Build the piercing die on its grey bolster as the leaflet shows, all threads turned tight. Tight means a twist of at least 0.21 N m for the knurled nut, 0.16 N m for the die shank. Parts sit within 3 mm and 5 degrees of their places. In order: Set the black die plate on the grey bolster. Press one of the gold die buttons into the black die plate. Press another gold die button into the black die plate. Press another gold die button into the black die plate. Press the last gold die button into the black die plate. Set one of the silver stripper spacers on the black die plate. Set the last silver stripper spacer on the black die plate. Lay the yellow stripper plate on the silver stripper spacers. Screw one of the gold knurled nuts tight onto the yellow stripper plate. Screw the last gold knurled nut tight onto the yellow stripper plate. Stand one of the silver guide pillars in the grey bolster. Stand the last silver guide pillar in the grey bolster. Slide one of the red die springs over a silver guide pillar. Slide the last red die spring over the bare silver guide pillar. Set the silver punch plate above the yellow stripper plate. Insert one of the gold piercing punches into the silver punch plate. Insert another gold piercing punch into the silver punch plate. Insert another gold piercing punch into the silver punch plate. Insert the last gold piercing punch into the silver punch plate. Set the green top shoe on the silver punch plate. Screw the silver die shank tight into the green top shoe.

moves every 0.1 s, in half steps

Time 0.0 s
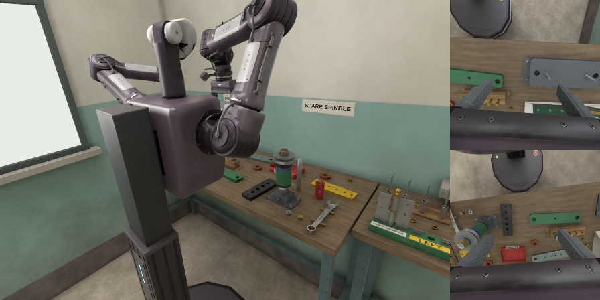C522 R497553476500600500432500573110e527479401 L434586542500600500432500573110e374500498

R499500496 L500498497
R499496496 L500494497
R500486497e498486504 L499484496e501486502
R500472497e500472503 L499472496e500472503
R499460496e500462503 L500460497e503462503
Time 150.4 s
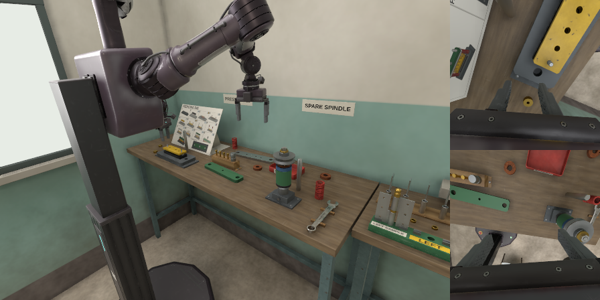C522 R523564482500600500586500450110e516478409 L394618606500600500460500408045e338511573

L445516581500468500500
L448514582501470502500
L447516580501470502500
L448520579502470499500
L450528572502472499500
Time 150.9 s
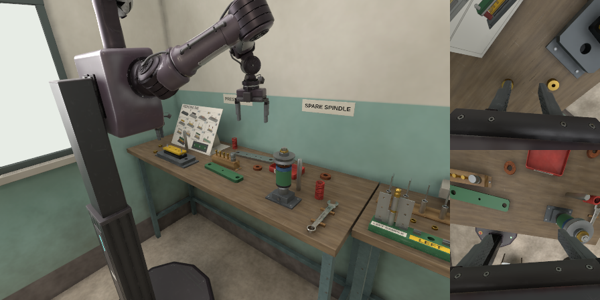C522 R523564482500600500586500450110e516478409 L379623629500600500489500401045e344514575

L459536560501476502500
L477542532
L492538509503496500500
L499518498
hold
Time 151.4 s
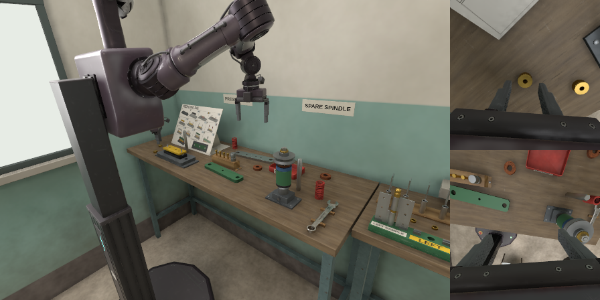C522 R523564482500600500586500450110e516479409 L373633638500600500500500400045e352521577

hold
L500496497500500500500
L500498497
hold
hold
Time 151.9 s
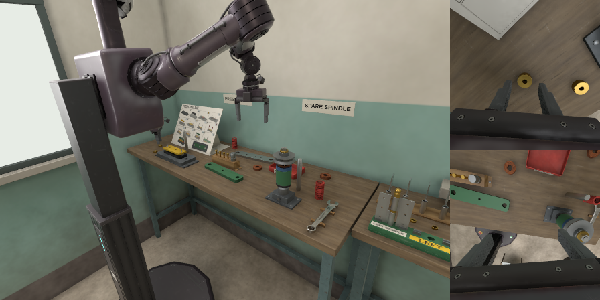C522 R523564482500600500586500450110e516478409 L373633638500600500500500400045e353521577

hold
L499494496
hold
L499496496
L499498496
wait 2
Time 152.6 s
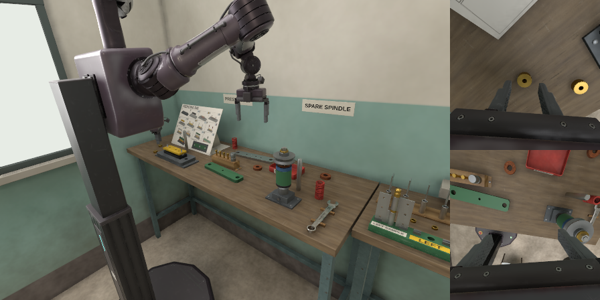C522 R523564482500600500586500450110e516478409 L373632637500600500500500400045e352520577

L500510497
L503526497
L504530499
L502526499
L500514497
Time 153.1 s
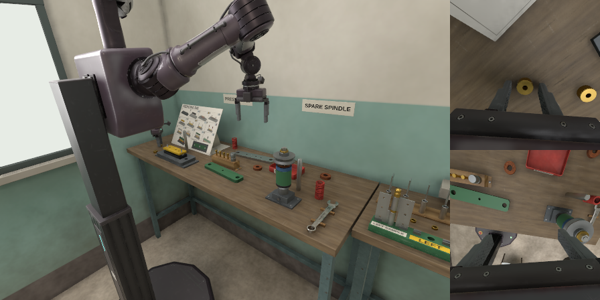C522 R523564482500600500586500450110e516478409 L373639638500600500500500400045e356525577

hold
hold
L499496496500498500460
L500496497500498500460
L500498497500500500460
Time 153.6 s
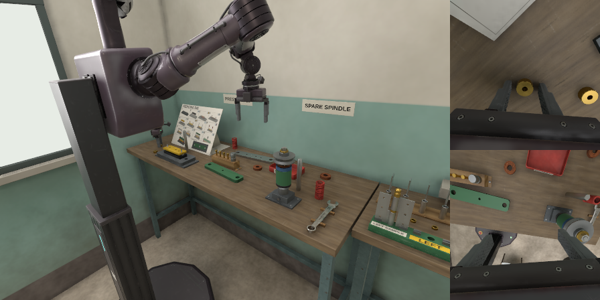C522 R523564482500600500586500450110e516478409 L373639638500600500501500400045e357525577

hold
L499498496500500500461
hold
hold
hold
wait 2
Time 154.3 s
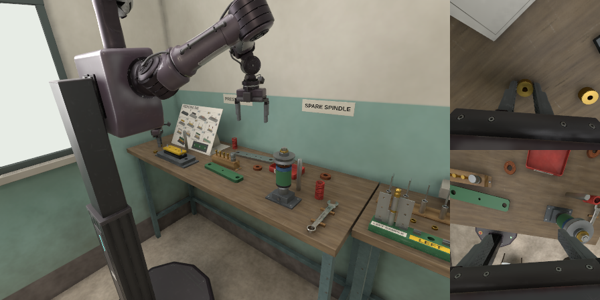C522 R523564482500600500586500450110e516478409 L373640638500600500501500400026e357525577

L502468493
L507440486500496500500
L519432461500488500500
L532440432500480500500
L541448417500476500500
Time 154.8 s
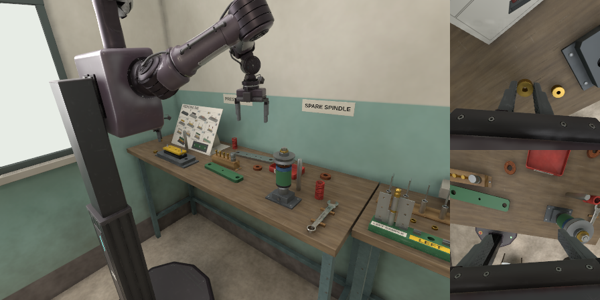C522 R523564482500600500586500450110e516479409 L379626628500600500512500401026e345516575

L547454412500474500500
L548458411500474500500
L547460412500474500500e478486492
L547460412499474498500
L547460412499472498500
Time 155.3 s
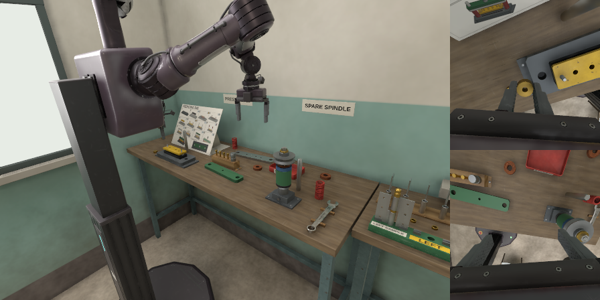C522 R523564482500600500586500450110e516478409 L392614604500600501536501407026e334512571

L544468412498472501500
L542478419498476501500
L528508446500484500500
L512534474499492498500
L502528490
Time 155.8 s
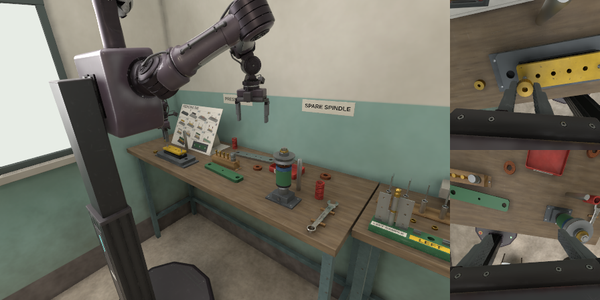C522 R523564482500600500586500450110e516478409 L400616590500600500550500414026e336513572

hold
hold
hold
L499498498
L500502500
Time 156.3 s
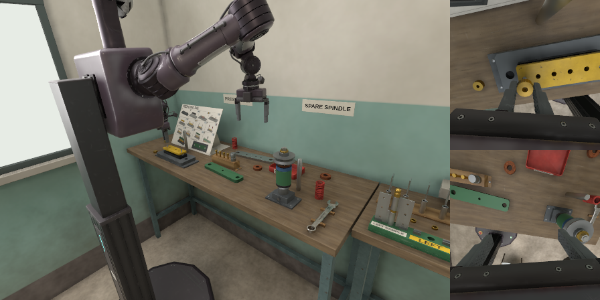C522 R523564482500600500586500450110e516478409 L400616590500600500550500414026e336513572

L500506500501500502500
L499508498
L499508498
L497508497
L497510497
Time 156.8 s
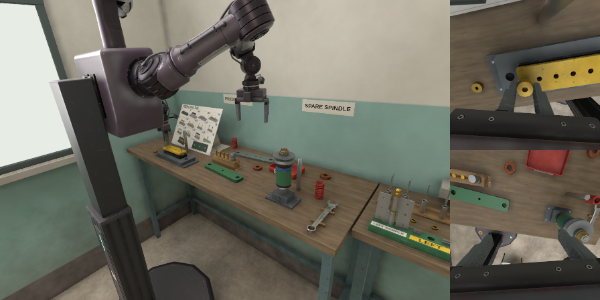C522 R523564482500600500586500450110e516478409 L400618590499600500550501414026e337514572

L499510498
L502508499
L500510497
L499510498
L499508498
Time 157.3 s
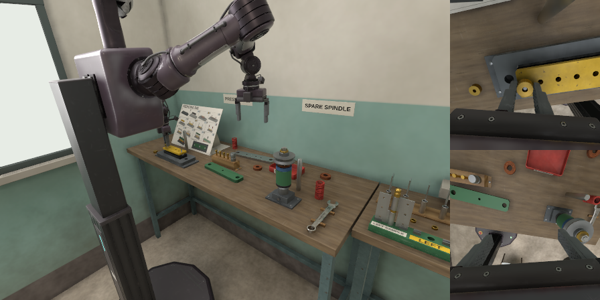C522 R523564482500600500586500450110e516478409 L400622590499600500550501414026e338515573

hold
hold
L499498498
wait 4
L499498498500538500500
L499498498500576500500
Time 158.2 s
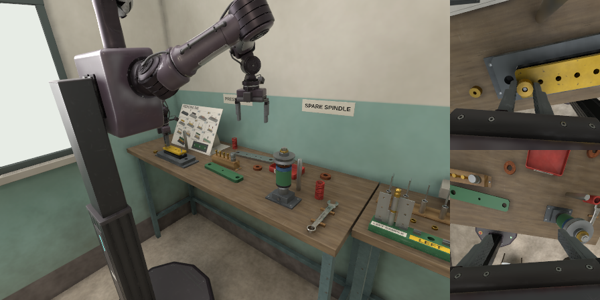C522 R523564482500600500586500450110e516478409 L400622590500600500540500408026e338515573

L499498498500590500500
L499498498500590500500
L499498498500590500500
L499498498500592500500
L499498498500592500500e509490505
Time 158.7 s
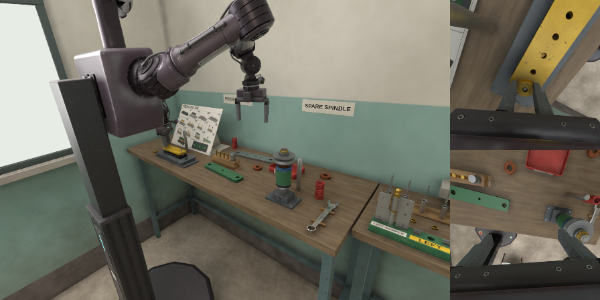C522 R523564482500600500586500450110e516478409 L400622590500600500457500410026e338514573

L499498498500586500510
L499498498500560500509
L499498498500530500500
L499498498500506500500
L499498498500484500500
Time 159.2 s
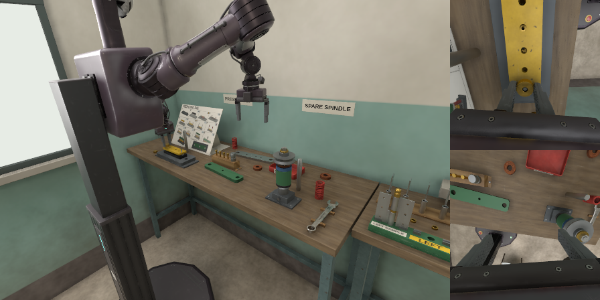C522 R523564482500600500586500450110e516478409 L400622590500600500422501438035e339513573

L499498498500444500500
L499498498500408500500
L499498496500394500500
L499498496500392500500
L499498498500392500500
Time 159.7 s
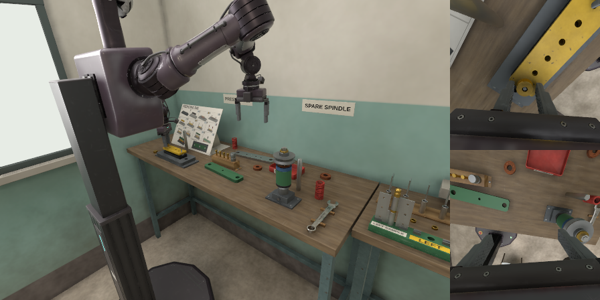C522 R523564482500600500586500450110e516478409 L400622590500600500489500401035e338515573

L499500498500392500500e505500503
L500500497502390499500
L500498497502390499500
L497498497500392500500
L499498498500392500500
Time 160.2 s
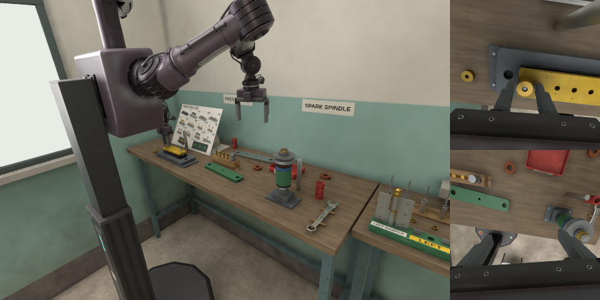C522 R523564482500600500586500450110e516479409 L400622590500600500580500440035e337516572

L499498498500392500500
L499498498500392500500
L500498497500392500500e508500504
L500498497500390500500
L502498499500390500500
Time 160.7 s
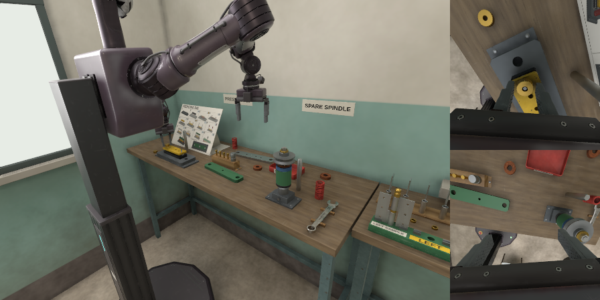C522 R523564482500600500586500450110e516478409 L400622590500600500593500538035e337516572

L497500497500392500500
L499498498500392500500
L499498498500392500500
L499498498500392500500
L499498498500396500500e504502502
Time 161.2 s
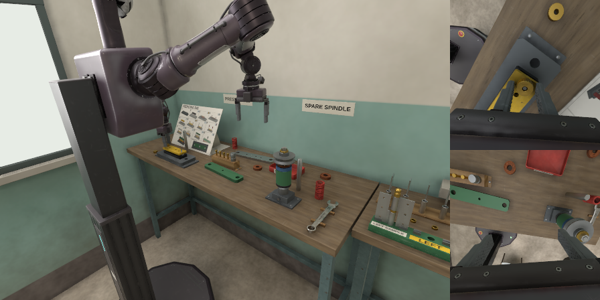C522 R523564482500600500586500450110e516478409 L400622590500600500516500599035e336518572

L499498498500420500500
L500498497500448500500
L499500496500462500500
L500498497500464500500
L499498498500464500500
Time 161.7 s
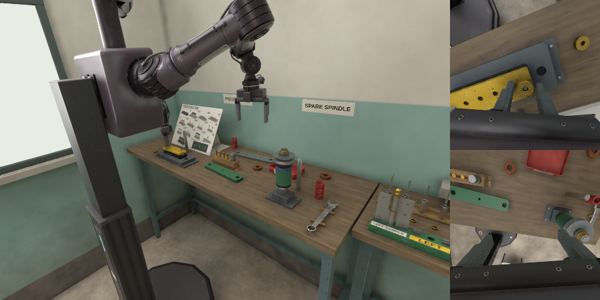C522 R523564482500600500586500450110e516478409 L400622590500600499463501593035e336518572

L499498498500460500500
L499498498500434500500
L499498498500412500500
L499500498500426500500e505496503
L499500498500450500500
